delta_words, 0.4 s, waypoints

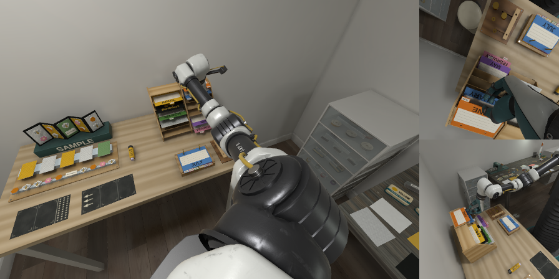R -48 491 775, -13 45 88, 6 89 -45, 12, tips 15 34 124, 24 60 125, 6 61 125, -10 40 66, -21 39 59. Base. Head -55 48. Camera 710, 0 74 67, 100 0 0

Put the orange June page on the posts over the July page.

R left 16 down 3 away 30 tipnear 1 close 1t500500500i500500500m500500500r500500500l500500500 B500500500
